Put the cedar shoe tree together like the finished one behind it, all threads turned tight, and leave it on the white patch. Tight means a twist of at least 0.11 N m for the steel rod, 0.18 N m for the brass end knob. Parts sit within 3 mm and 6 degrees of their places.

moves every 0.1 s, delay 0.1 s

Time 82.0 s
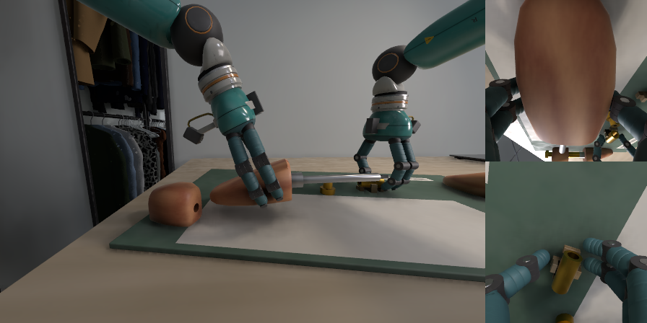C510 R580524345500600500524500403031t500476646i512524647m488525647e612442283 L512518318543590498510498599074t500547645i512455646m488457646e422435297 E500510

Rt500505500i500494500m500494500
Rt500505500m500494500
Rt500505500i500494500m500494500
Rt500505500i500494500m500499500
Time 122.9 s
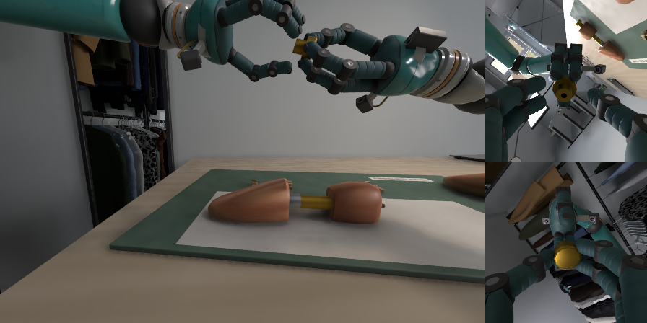C510 R530469318403477512474581447019t500481645i512517646m488517647e630446263 L517469320595526480501558582043t500531646i512471646m488471646e398455291 E500510

R509499500514502494500 L487503501508502510500
R513497500522503490500 L487511500511503516500
R516496500527503487500 L490519499513504521500
R517495501530502486500 L499525498515506523500
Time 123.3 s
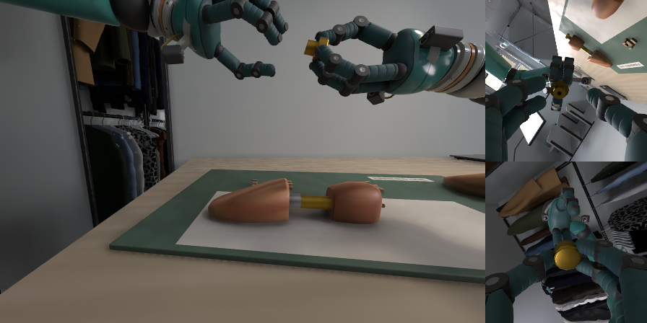C510 R534469317402484511481592465019t500481645i512517646m488517647e632445258 L512471321589541481496549587042t500531646i512471646m488471646e397448289 E500510

R518495502531501486500i500480491m500485494 L508528497514507523500
R518494503531500486500 L513528496513507524500
R517494503530499486500 L515528496513508524500
R517493503531497487500 L516528496513509524500
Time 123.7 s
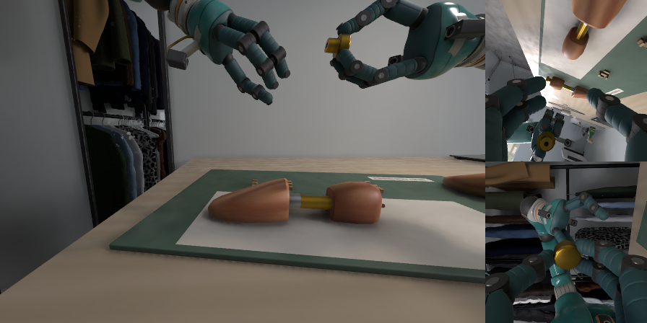C510 R543467318400504509505599516019t500481645i512517646m488517647e635444250 L514485319564576486492524597042t500531646i512471646m488471646e412435294 E500510

R517493504531495487500 L516528496511509524500e550477508
R516492504530494487500e500494496 L516528496510510524500e555480506
R516492504530493487500 L514528497509511524500
R515492504530491487500 L513529497508511524500
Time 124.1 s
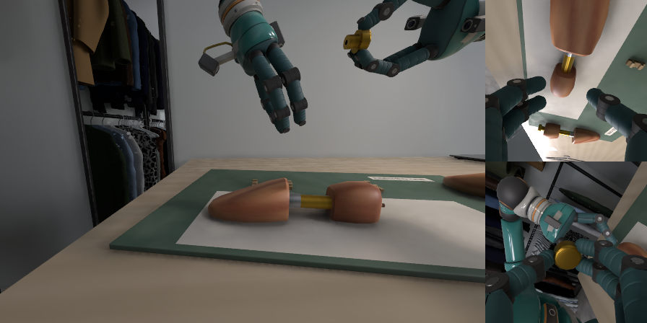C510 R550465320402520507521578558019t500481645i512517646m488517647e635443247 L520497318531595493502507600042t500531646i512471646m488471646e435427297 E500510

R515493504529490487500 L510527497506509522500
R515491505529489487500 L506520498505507516500
R515491505529487488500 L503513499503505510500
R514491505527486488500 L501506500501502505500
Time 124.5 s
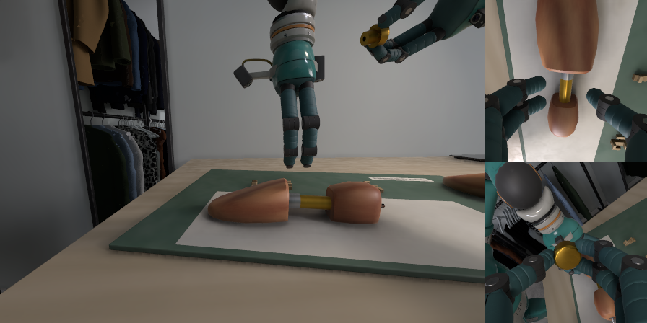C510 R557462322407537505521540589019t500481645i512517646m488517646e634441249 L523508317502600500514500599042t500531646i512471646m488471646e453428297 E500510

R512493505524487489500 L500501500
R509494504518490492500
R506496502511493495500
R503498501505497498500
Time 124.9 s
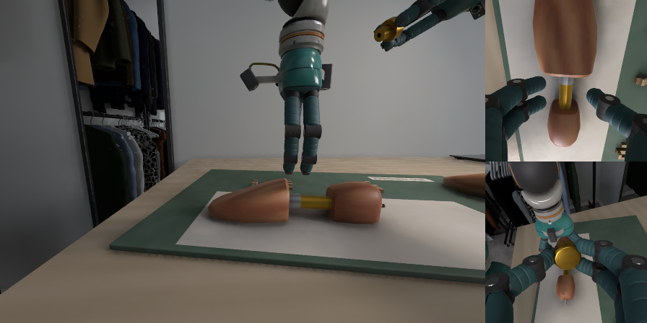C510 R562459323413549503508508599019t500481645i512517646m488517646e633440251 L523509317499600500515500599042t500531646i512471646m488471646e454428297 E500510

hold
R500500500500500500500i500479490m500485495
hold
L501502500
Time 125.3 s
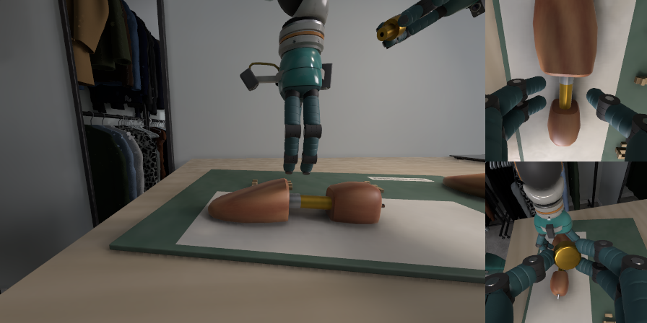C510 R563459323414550503506505600019t500481645i512517646m488517647e633439251 L523509317500600500515500599042t500531646i512471646m488471646e454428297 E500510

L503505500
L506511500
L508517500
L508522499
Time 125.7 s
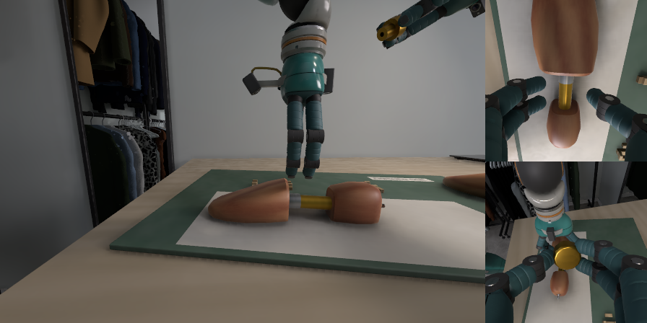C510 R563459323414550503506505600019t500481645i512517646m488516647e633439251 L525512317500600500515500599042t500531646i512471646m488471646e457431298 E500510

L507524499
L505523500500499499500
L502518500
L501510500
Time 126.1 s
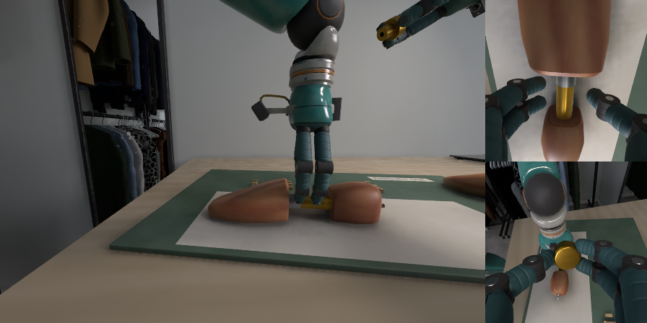C510 R563459323414550503506505600019t500481645i512517646m488516647e633439251 L527522317500600500514500599042t500531646i512471646m488471646e459436299 E500510

L500504499
hold
L500500500
hold
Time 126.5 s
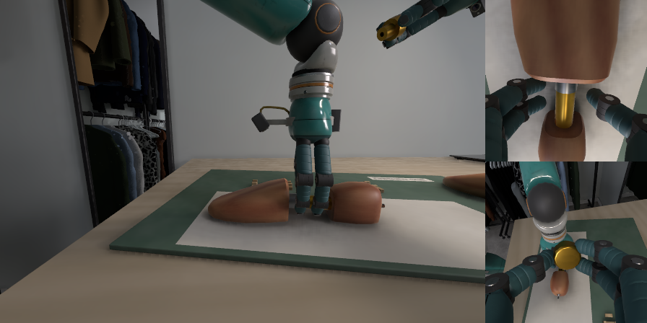C510 R563459323414550503506505600019t500481645i512517646m488516647e633439251 L527524317500600500514500599042t500531646i512471646m488471646e460436300 E500510

Lt500495500i500504500m500504500
Rm500486495
Lt500495500i500504500m500504500
Lt500495500i500504500m500504500
Lt500495500i500504500m500504500
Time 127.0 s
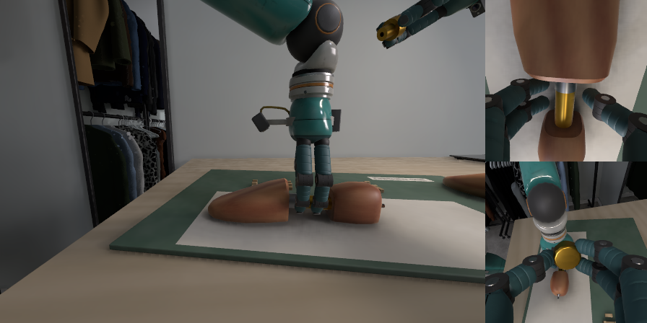C510 R563459323414550503506505600019t500481645i512517646m488517647e633439251 L527524317500600500514500599033t500525646i512475646m488475646e460436300 E500510

Lt500495500i500504500m500504500
Lt500495500i500504500m500504500
Lt500495500i500504500m500504500
Lt500495500i500504500m500504500
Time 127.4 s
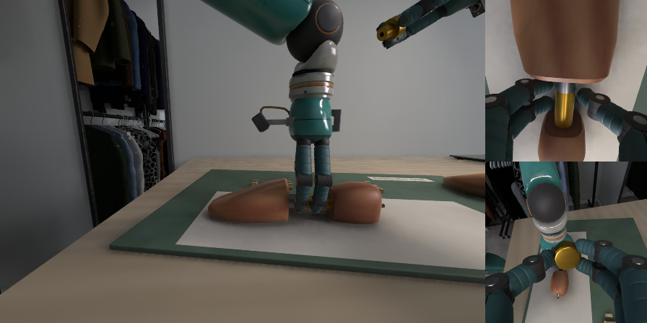C510 R563459323414550503506505600019t500481645i512517646m488517647e633439251 L527524317500600500514500599022t500519646i512480646m488480646e460436300 E500510

Lt500495500i500504500m500504500
Lt500495500i500499500m500504500
Lt500500499i500499500m500504500
Lt500489495i500509497m500507497
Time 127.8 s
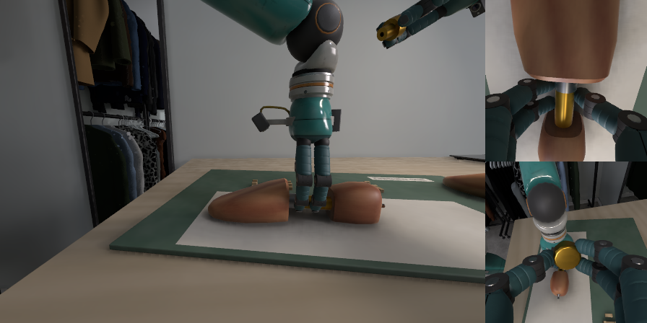C510 R563459323414550503506505600019t500481645i512517646m488517647e633439251 L527524317500600500514500599018t500516646i512480647m488482647e460436300 E500510

Lt500476487i500520492m500518492
Lt500465478i500529487m500527486
Lm500527487
hold
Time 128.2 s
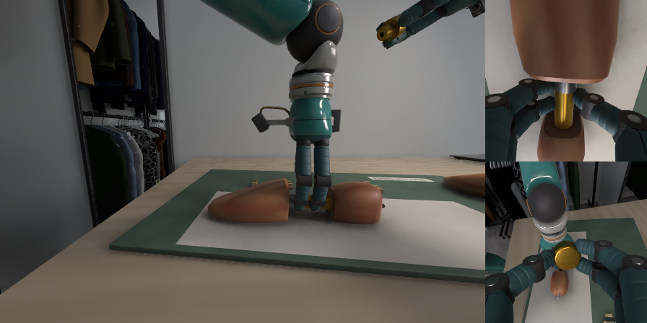C510 R563459323414550503506505600019t500481645i512517646m488517647e633439251 L527524317500600500514500599013t500513644i512482646m488484646e460436300 E500510

L500498500t500468480
Ri500478490m500487496 L500496500m500527487
L500493500
L500489500
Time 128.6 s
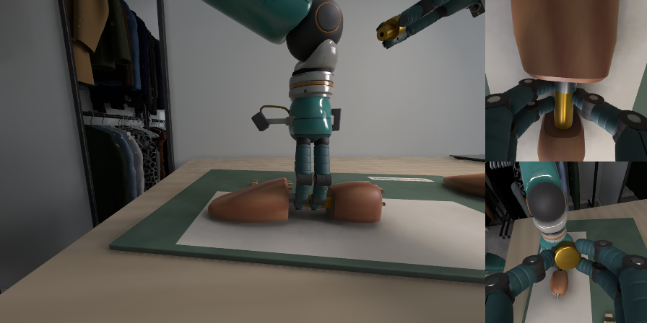C510 R563459323414550503506505600019t500481645i512517646m488517647e633439251 L527523317500600500514500599013t500513644i512482646m488484646e459436299 E500510

L499485500
L496480502
L489473504500500497500
R498500499 L483468505500499493500e468482496
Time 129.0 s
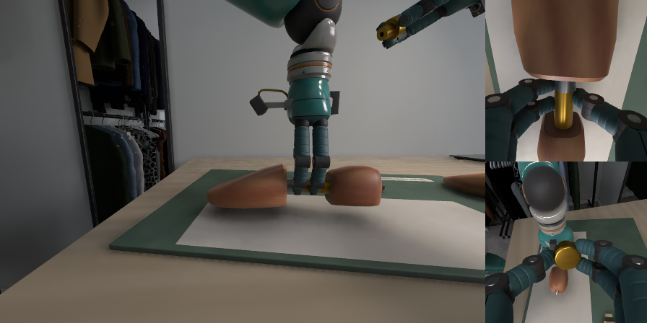C510 R563459323414550503506505600019t500481645i512517646m488517647e633439251 L525514318502600500514500599013t500513644i512482646m488484646e455432299 E500510

R494501500 L478467507499498489500e458483495
R490502500 L474468508499498487500e450490495
R485504501e497495503 L472471509499497486500e446497494
R482505501 L471473509498497486500e446501492
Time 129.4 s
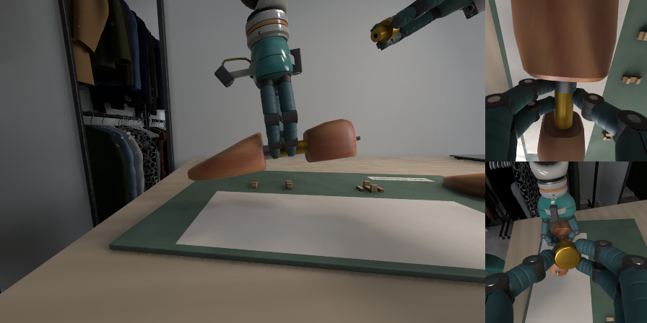C510 R559460324414550503506505600019t500481645i512517646m488517647e632438252 L515501321521598499510499599013t500513644i512482646m488484646e434427296 E500510

R480504501 L470474509498498486500e448503489
R481505501 L470476510498498486500
R481505501 L470477510498498486500
R481505501 L473480509499498487500
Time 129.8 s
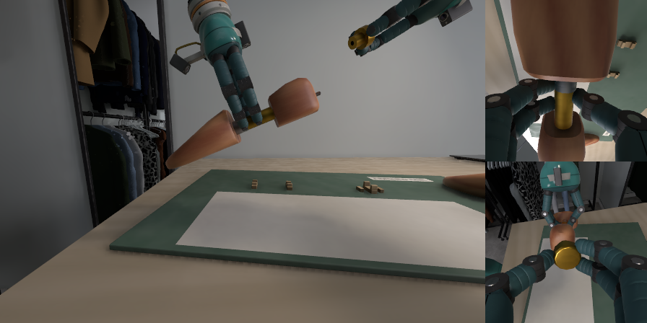C510 R551462324414550503506505600019t500481645i512517646m488517647e631437254 L504492325539592497507500600013t500513644i512482646m488484646e417429293 E500510

R481505501 L479485506499498491500
R481505501 L487491504499499494500
R482505501 L495495502
R481505501 L499498501
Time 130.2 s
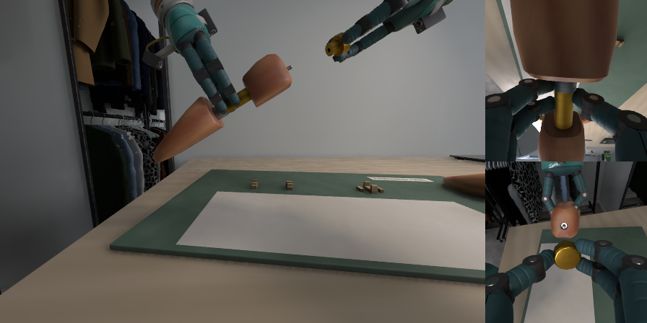C510 R542464325414550503506505600019t500481645i512517646m488517647e628436259 L496486327551586497505500600013t500513644i512482646m488484646e404433288 E500510

R481505501 L500499500
R483505501
R487503501
R491502500
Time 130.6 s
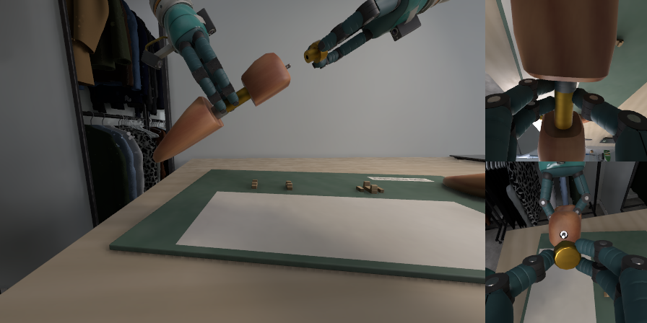C510 R534466326414550503506505600019t500481645i512517646m488517647e626436262 L496486327551586497505500600013t500513644i512482646m488484646e404433288 E500510

hold
Lt500469481i500528486m500528486
R500499500
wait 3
R500500499
R498501499501501500500
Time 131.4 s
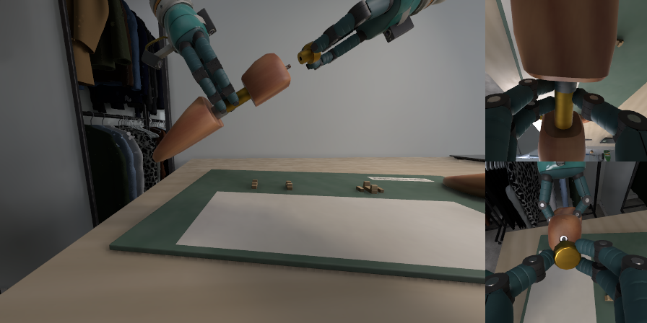C510 R533467326414550503506505600019t500481645i512517646m488517647e626435263 L496486327550586497505500600013t500513644i512482646m488484646e404432288 E500510

R497501499501502499500
R497501498501502498500
R496501498501502498500
R496502498501502498500i500478488
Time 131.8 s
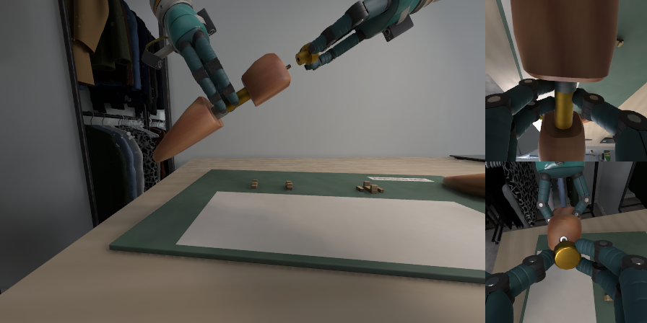C510 R532467325415552506509503600019t500481645i512517646m488517647e626435262 L496486327550586497505500600013t500513644i512482646m488484646e404432288 E500510

R496502498502502498500
R496502498502502498500
R496502498501502499500
R496502499
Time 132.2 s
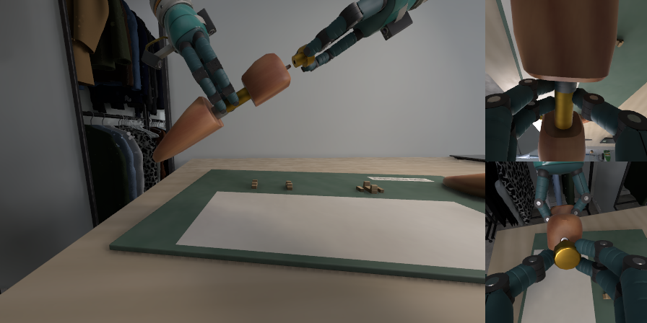C510 R530468325416554510512501599019t500481645i512517645m488517647e626434262 L496486327550586497505500600013t500513644i512482646m488484646e404432288 E500510

R496502499500501499500
R496503499
R496503500500500500500
R495503500
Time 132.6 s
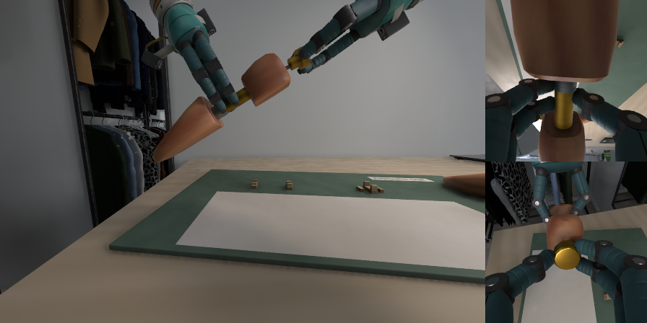C510 R528469324417555511513501599019t500481645i512517645m488517647e625434262 L496486327550586497505501600013t500513644i512482646m488484646e404433288 E500510

R500500500 L500499500
hold
hold
hold
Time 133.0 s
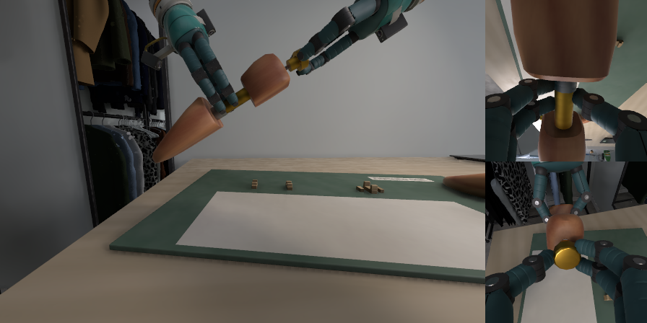C510 R528469325417555511513501599019t500481645i512517645m488517647e625434262 L496486327550586497505500600013t500513644i512482646m488484646e404433288 E500510

R500499500
Lt500469482m500528485
hold
R502499500
R504497500t500522490i500478490m500488496
R505497500
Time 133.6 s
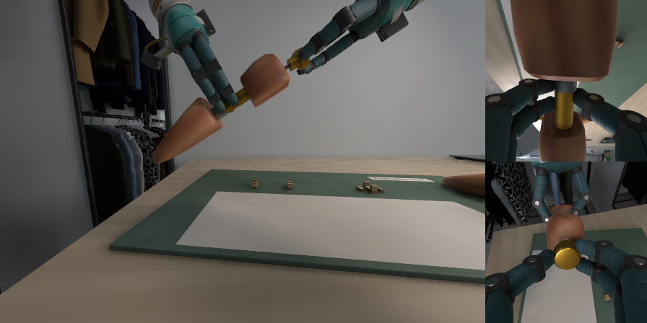C510 R529469325417555511513501599019t500481645i512517645m488517647e626434262 L496486327550586497505500600013t500513644i512483646m488484645e404433288 E500510

R504497499
R503498499
hold
hold
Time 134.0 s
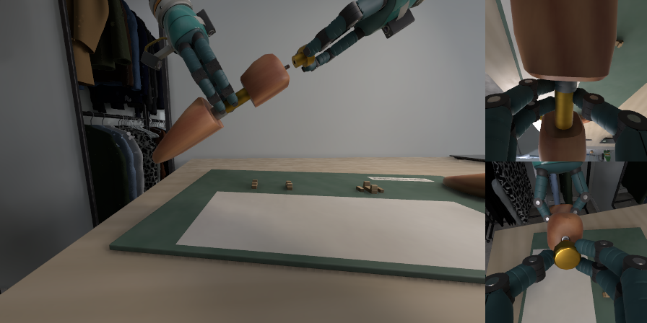C510 R530468324417555511513501599019t500481645i512517645m488517647e626434261 L496486327550586497505500600013t500513644i512483646m488484645e404433288 E500510

hold
R499500500
R499500500500500499500
R498500499500501498500
R497500499501501497500
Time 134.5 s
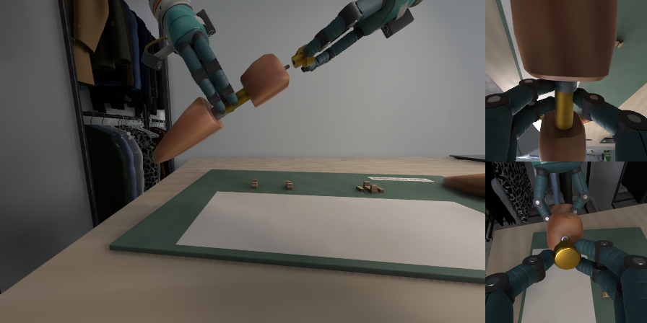C510 R530468324418556511514501599019t500481645i512517645m488517647e626434261 L496486327550586497505500600013t500513644i512483646m488484645e404433288 E500510

R497500499501501497500
R498500500500501498500
R497501500500501498500
R496502500
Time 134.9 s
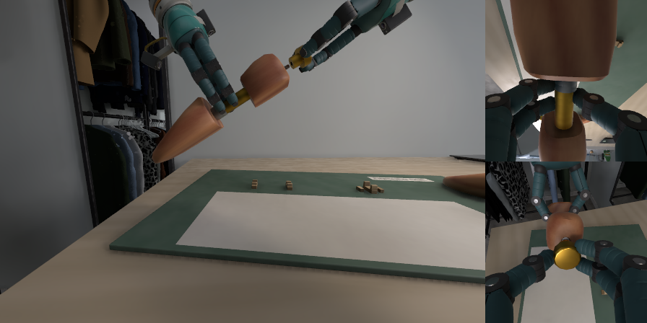C510 R529468324420559513515499599019t500481645i512517645m488517647e625433262 L496486327550586497505500600013t500513644i512483646m488484645e403433288 E500510

R496502499
R496503499
R496503500
R496502500
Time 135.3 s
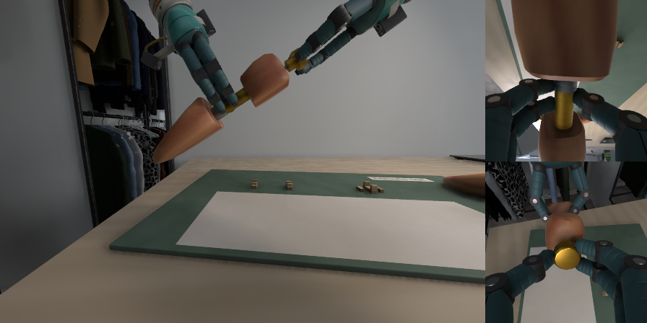C510 R527470324420559513515499599019t500481645i512517645m488517647e624432263 L496486327550586497505500600013t500513644i512483646m488484645e404433288 E500510

R497501500
R497501499
R498501499
R500500500 L500499500
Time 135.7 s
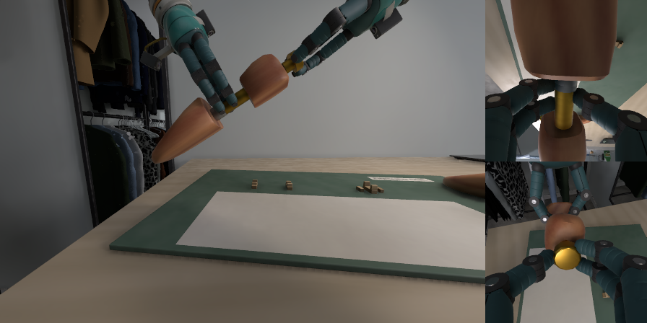C510 R526470324420559513516499599019t500481645i512517645m488516647e624432263 L496487327550586497505500600013t500514644i512483646m488484645e403433288 E500510

hold
hold
R500500499
Ri500479491
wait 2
R500500499496502500500
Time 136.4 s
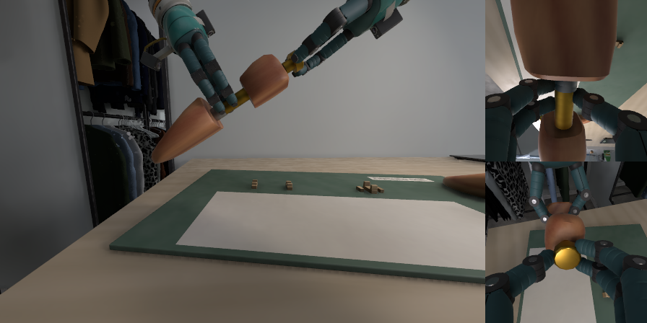C510 R526470324420559513516499599019t500481645i512517645m488517647e624432263 L496487327550586497505500600013t500514644i512483646m488484645e403433288 E500510

R500500500490506501500
R499499500477515502500
R499499500462524503500
R499499500454530504500
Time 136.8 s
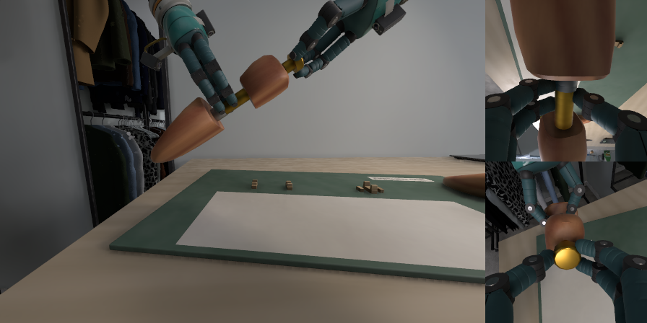C510 R526470324421560510536532588019t500481645i512517645m488517647e623431264 L496487327550586497505500600013t500514645i512484645m488484645e403433288 E500510

R499500501451532504500
R500500501450532504500e495499506
R500500501450532504500
R500500501451531504500e498502505
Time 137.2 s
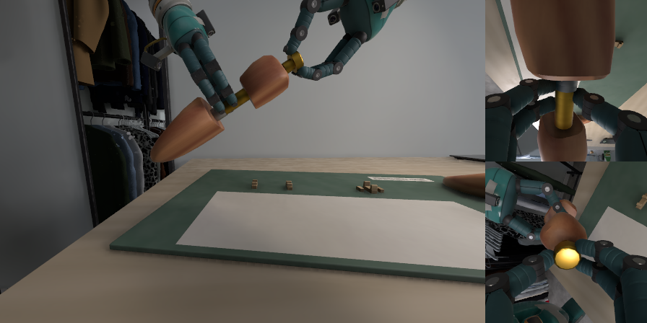C510 R526470325420560504559578520019t500481645i512517645m488517647e620429266 L496486328550586497505501600013t500514645i512484645m488484645e403433288 E500510

R500500501451532504500
R500501501451532504500e500502502
R500500501451532503500
R500500500450532503500e502503499
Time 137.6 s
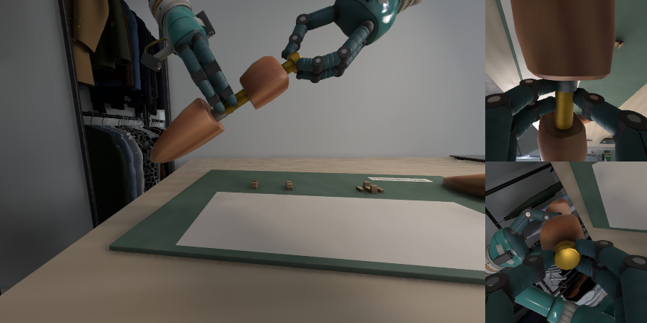C510 R526470325417555500543565437019t500481645i512517645m488517647e620430267 L496487328550586497505500600013t500514645i512484645m488484645e403433288 E500510

R500501500451532504500
R501501500451532504500e504504497
R501500500451532503500 Lt500469482i500526488m500528485
R500501500452532503500
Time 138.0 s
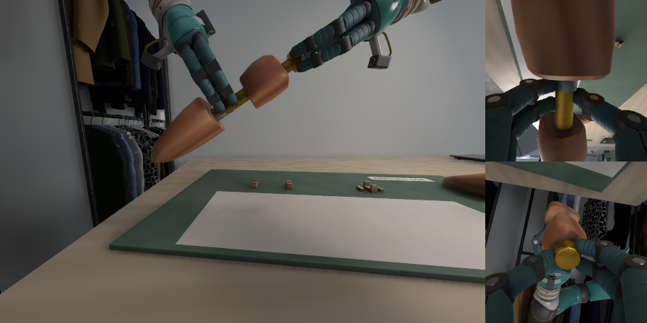C510 R526470325414550501505512401019t500481645i512517645m488516647e621431266 L496486328550586497505500600013t500514645i512484645m488484645e403433288 E500510

R500501499453531503500
R501501499453530503500
R501501499454530503500
R500501499456529503500e502497494
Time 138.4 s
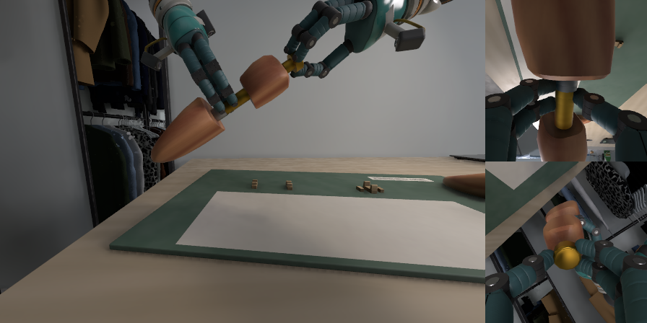C510 R526470325412548508460438432019t500481645i512517645m488516647e622428263 L496486328550586497505500600013t500514645i512484645m488484645e403433288 E500510

R500500499457529503500
R500501499457528503500e501496495
R500500499457528503500
R500500499457528503500e498494497
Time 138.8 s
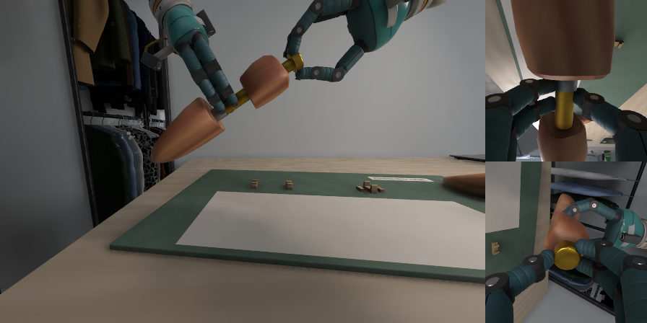C510 R526470325414549513451413502019t500481645i512517645m488516647e622426260 L496487327550586497505500600013t500514645i512484645m488484645e403433288 E500510

R499500499462525502500e500498498
R500500499468520502500e501502500
R500500499479513502500
hold
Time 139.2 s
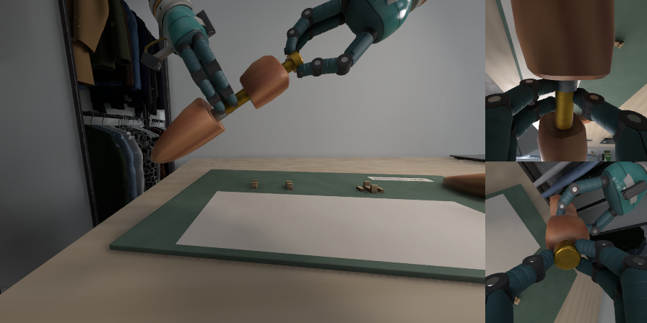C510 R526470325416552516463424554019t500481645i512517645m488516647e622426260 L496486327550586497505501600013t500514645i512484645m488484645e403433288 E500510

hold
hold
Rt500515494i500486495m500492498e501503502
R500500500502498499500t500504499i500496499m500498500
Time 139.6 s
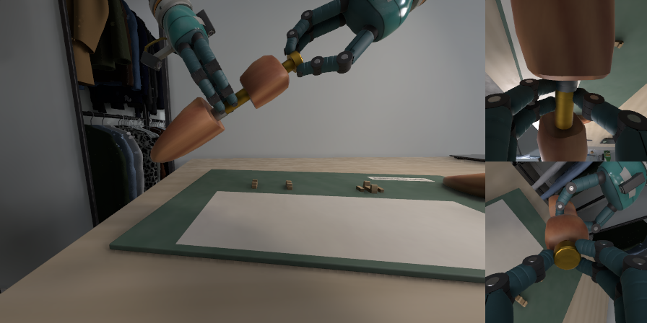C510 R526470325416552516464425555019t500481645i512517645m488516647e623426260 L496487327550586497505500600013t500514645i512484645m488484645e403433288 E500510

R500500500507495499500t500499500i500501500m500501500e503508502
R500500500513491499500t500498500i500502500m500503500
R500500500526483498500t500497500i500504500m500504500e506516504
R500499500538475497500t500495499i500506500m500507499 Li500525489
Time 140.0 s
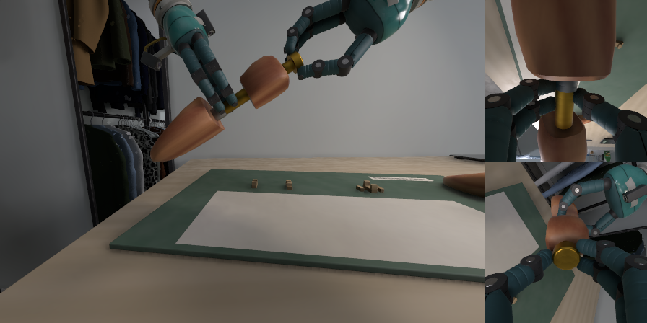C510 R526470325415551515455416531025t500477646i512519645m488519647e624431261 L496486328550586497505500600013t500514645i512484645m488484645e403433288 E500510

R500500501545471497500t500491500i500510501m500511500
R500500501548469497500t500494500i500507501m500509500 L499500499501499500500
R500500501549468497500i500505501 L499499499502499500500
R500499501550468496500m500502500 L500498499502499499500
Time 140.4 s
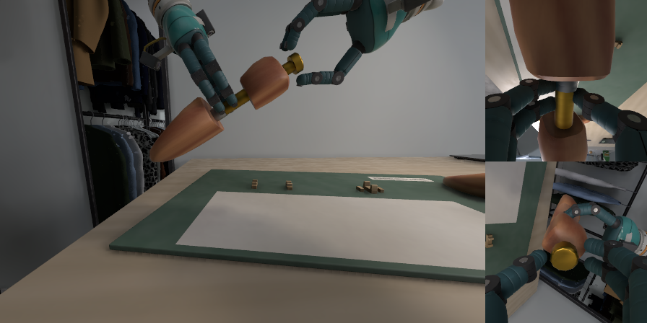C510 R526470325413548509454426451041t500470645i512527646m488529647e626437264 L496487327550586499504499600013t500514645i512484645m488484645e403432287 E500510

R500499501550469496500e498506507 L500498499503498499500
R499499500549469497500 L500499499503498500500
R499499500549468497500 L500498499503498500500
R500500500549468496500 L500499499503498499500
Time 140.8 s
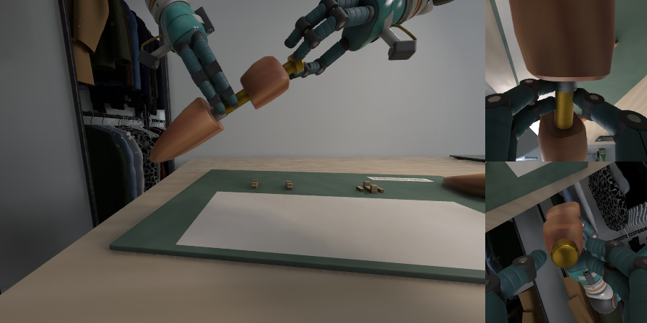C510 R526470325413549503489487402041t500470645i512528646m488529647e625441267 L496487327550586504501495600013t500514645i512484645m488484645e402431286 E500510

R500499500549468496500e497504507 L499499499503498499500
R499499500550468497500 L499499499503498500500
R499499499550468497500 L500498499503498500500
R500499499549469497500e499504503 L500499499503498500500
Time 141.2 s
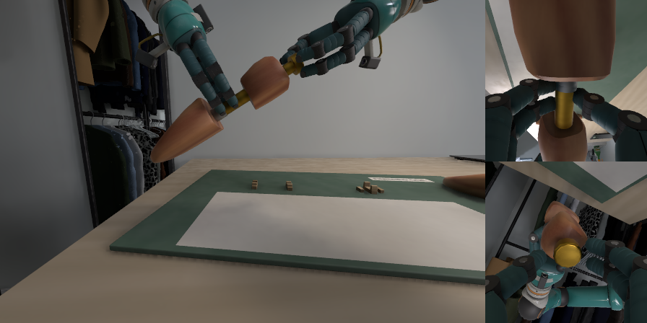C510 R526470325416554500535555424041t500470645i512528646m488529647e624443270 L496487327551586510498490599013t500514645i512484645m488484645e401430284 E500510

R499499499549469497500 L500499499504498499500
R499499499549469496500 L500499499504498499500
R500500499550468496500e500502501 L500498499503498500500m500529484
R500500499550468497500 L500499499503498500500
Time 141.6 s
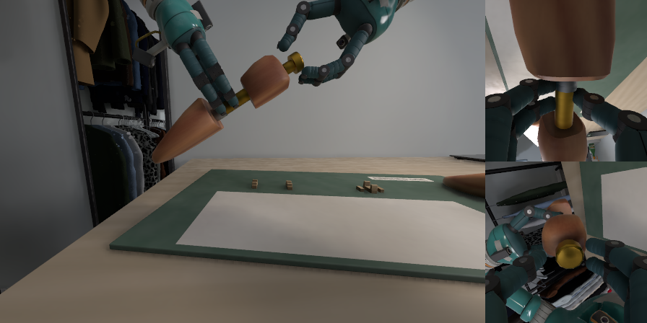C510 R526470325420559502559580502041t500470645i512528646m488529647e624445271 L496486327551585516495485599013t500514645i512484645m488484645e400429283 E500510

R500499499549469497500 L500499499503498500500
R500500498549469496500 L500499499503498499500
R500500499550468496500
R500501499549469497500e504505496 L499499500501499500500
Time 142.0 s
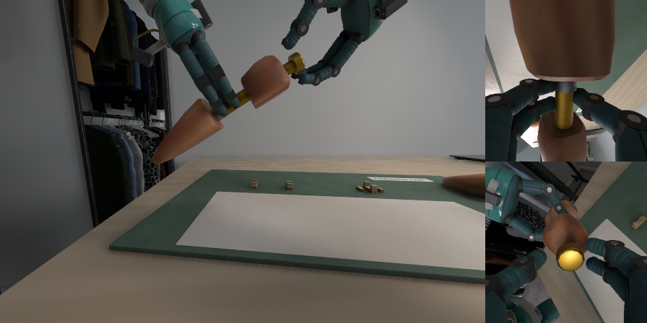C510 R526470324421561509544545578041t500470645i512528646m488529647e626448270 L496487327551584520492481598013t500514645i512484645m488484645e399429282 E500510

R501500499542473497500
R501500499532479498500
R500501500519488499500
hold
